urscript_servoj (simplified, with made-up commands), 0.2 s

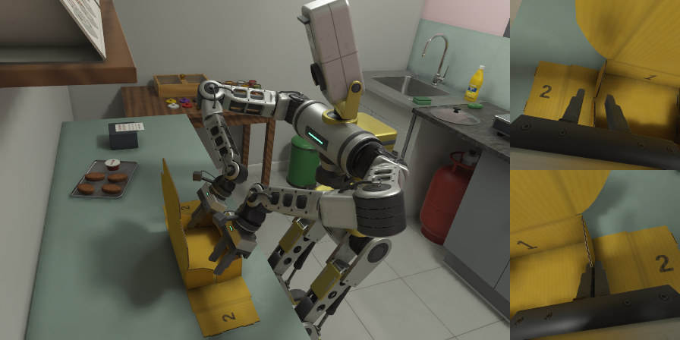R joints 99 21 -124 117 41 -71 116, 465 -72 27, 65 -2 -76, -3 -100 0, 3. L joints 111 46 -124 122 60 -58 84, 468 169 80, 51 -5 -86, -6 -100 2, 36. Torso joints 349. Base. Camera 703 813 742, -39 -78 -49, -91 41 7
right: servoj([1.7340, 0.3638, -2.1706, 2.0364, 0.7092, -1.2312, 2.0271])
right: rq_move(249)
left: servoj([1.9371, 0.7982, -2.1608, 2.1281, 1.0481, -1.0127, 1.4623])
left: rq_move(171)
set_torso([0.349])
set_base([0.000, 0.000, 0.0000])

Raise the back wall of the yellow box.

right: servoj([1.7231, 0.3617, -2.1809, 2.0343, 0.6816, -1.2358, 2.0416])
right: rq_move(255)
left: servoj([2.0118, 0.9387, -2.1111, 1.9755, 1.5322, -1.0152, 1.0037])
set_base([0.000, 0.000, -0.0002])
